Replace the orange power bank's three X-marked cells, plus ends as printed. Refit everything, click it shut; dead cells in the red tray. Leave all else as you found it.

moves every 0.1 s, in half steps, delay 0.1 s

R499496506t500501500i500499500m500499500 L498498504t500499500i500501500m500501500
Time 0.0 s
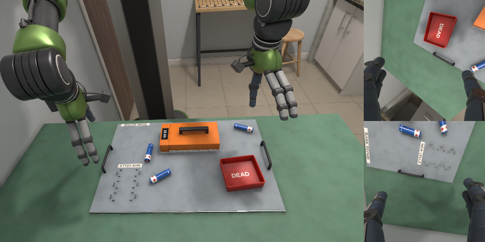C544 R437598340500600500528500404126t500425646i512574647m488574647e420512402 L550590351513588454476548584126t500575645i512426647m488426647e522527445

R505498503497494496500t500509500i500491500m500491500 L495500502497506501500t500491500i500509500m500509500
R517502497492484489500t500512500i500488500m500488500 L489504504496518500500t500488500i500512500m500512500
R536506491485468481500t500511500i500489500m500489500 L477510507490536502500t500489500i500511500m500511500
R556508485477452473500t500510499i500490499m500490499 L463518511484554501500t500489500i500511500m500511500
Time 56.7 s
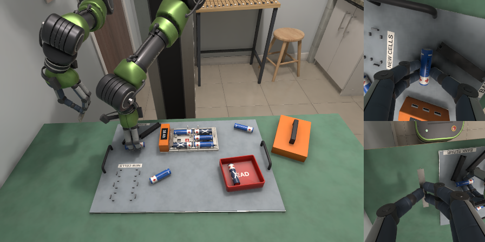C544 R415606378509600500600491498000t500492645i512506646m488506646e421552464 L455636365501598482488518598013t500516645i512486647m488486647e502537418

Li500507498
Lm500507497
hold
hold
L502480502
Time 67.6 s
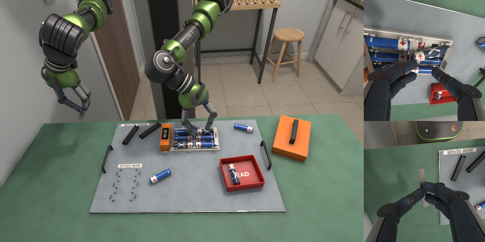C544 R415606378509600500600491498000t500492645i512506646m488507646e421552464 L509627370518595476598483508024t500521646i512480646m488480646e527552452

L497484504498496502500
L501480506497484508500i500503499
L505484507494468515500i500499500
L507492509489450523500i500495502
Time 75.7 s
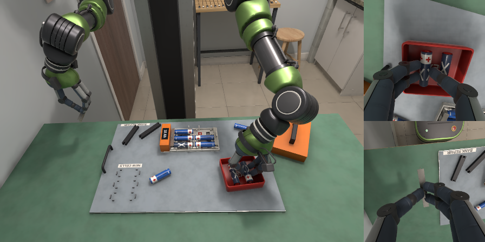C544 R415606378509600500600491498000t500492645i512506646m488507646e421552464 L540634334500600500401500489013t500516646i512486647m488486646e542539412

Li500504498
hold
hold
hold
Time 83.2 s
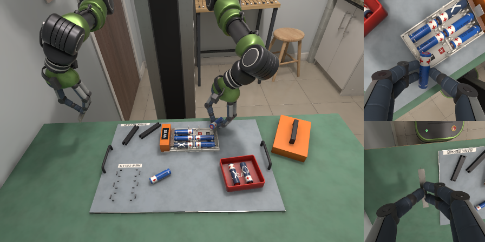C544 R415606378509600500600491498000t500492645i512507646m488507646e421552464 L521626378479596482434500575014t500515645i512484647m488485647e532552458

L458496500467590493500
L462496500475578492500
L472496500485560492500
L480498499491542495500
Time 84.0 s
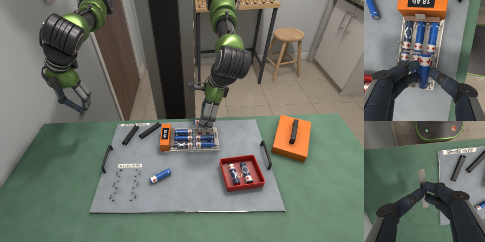C544 R415606378509600500600491498000t500492645i512507646m488507646e421552464 L512626377470593478496522597014t500515645i512484647m488485647e532552457

hold
L500500502
L498510502504502499500
L498522502507504497500
L498530500509504495500
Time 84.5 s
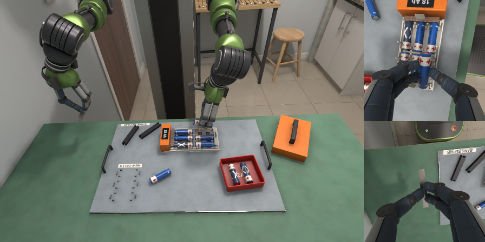C544 R415606378509600500600491498000t500492645i512507646m488507646e421552464 L512626377470593479496521598014t500515645i512484647m488485647e532552456

L498534500510504498500
L500526500
L502518502504500499500
L504508503
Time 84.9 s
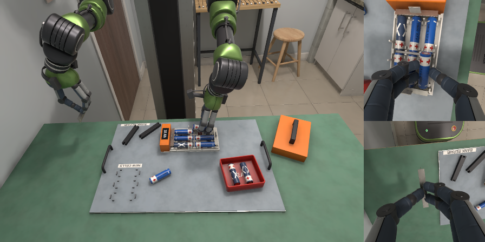C544 R415606378509600500600491498000t500492645i512507646m488507646e421552464 L511632377471595485499516599014t500515645i512484647m488485647e532552451

L504502501501500496500
L506500501499500496500
L506500501499500494500
L504502503500500490500
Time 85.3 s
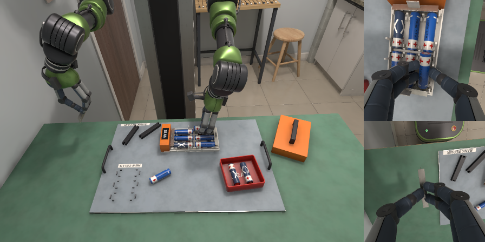C544 R415606378509600500600491498000t500492645i512507646m488507646e421552464 L512633377473595485499515599014t500515645i512484647m488485647e532551450

L504502503500500488500
L502502502500500488500
L502500502500500490500
L502500500
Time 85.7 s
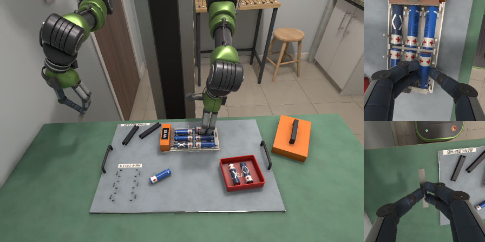C544 R415606378509600500600491498000t500492645i512507646m488507646e421552464 L513634377480597485500515599013t500515645i512484647m488485647e531551450

Lt500493497
hold
hold
hold
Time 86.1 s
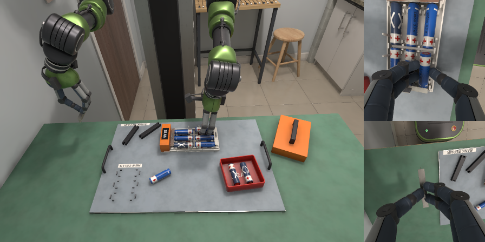C544 R415606378509600500600491498000t500492645i512507646m488507646e421552464 L513634377482597485501515599014t500516645i512485647m488485647e531551450

Lt500496499i500503499m500504499
Ri500494497m500495498 Lt500499500i500499500m500499500
Lt500501500i500498500m500498500
Lt500502500i500498500m500498500
hold
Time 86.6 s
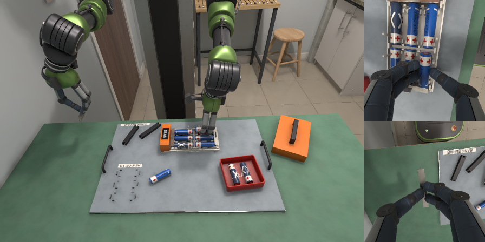C544 R415606378509600500600491498000t500492645i512506646m488507646e421552464 L513634377482597485501515599016t500517645i512483647m488485647e531551450

Lt500501500
Lt500501500
Lm500498500
L500498502
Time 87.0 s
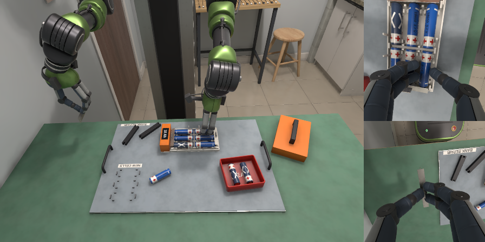C544 R415606378509600500600491498000t500492645i512506646m488507646e421552464 L513634377482597485501515599017t500517645i512483647m488485646e531551450

L500492502m500497501
L500486502t500501500
L500482502498500500500
L509484509495498493500
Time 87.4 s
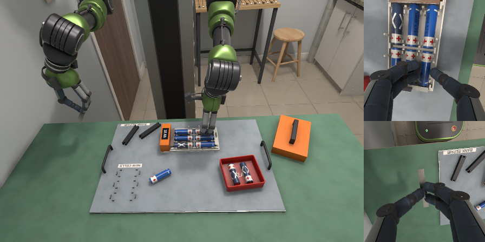C544 R415606378509600500600491498000t500492645i512506646m488507646e422552464 L513632377482597485501516599019t500518645i512483647m488482647e531552451

L523490520491498478500m500500499
L531498523490496472500m500501499
L524504518
L513508508
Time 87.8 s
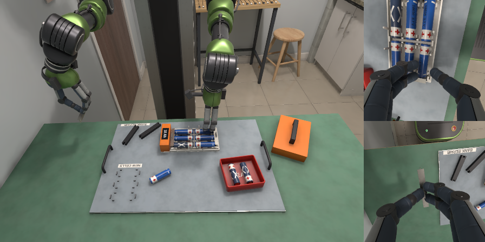C544 R415606378509600500600491498000t500492645i512506646m488507646e421552464 L517631379494598480501520598019t500518645i512483647m488483646e532552457

L504508503498500498500
L498504500
L494502501
L493498503m500499501
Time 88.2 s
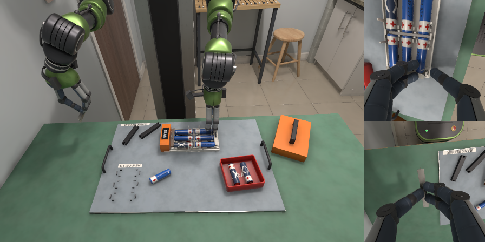C544 R415606378509600500600491498000t500492645i512506646m488507646e422552464 L518632379496598479501521598018t500518645i512483647m488484646e532552457

L495492503
L497484504498500500500
L498472502492502501500
L496466499490508502500
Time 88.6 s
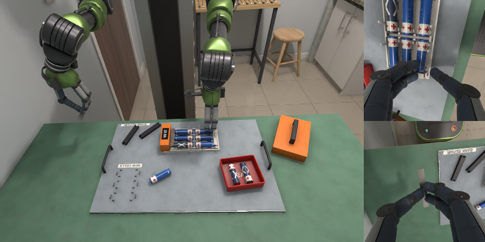C544 R415606378509600500600491498000t500492645i512506646m488507646e421552464 L517631380496598478501522598019t500518645i512483647m488482647e532552458

L493470495490522500500
L486476486490540499500
L477482478491558495500
L470484471495576493500
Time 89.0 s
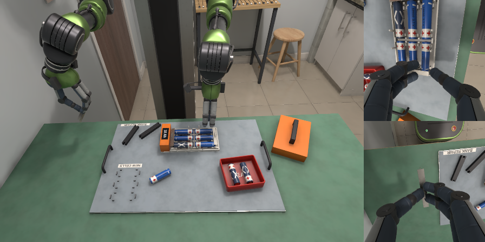C544 R415606378509600500600491498000t500492645i512506646m488507646e422552464 L515626378492596473517528594019t500518645i512483647m488482647e532552460

L465484466499588492500
L463486464505594491500
L461486462511596492500
L461488462513596494500
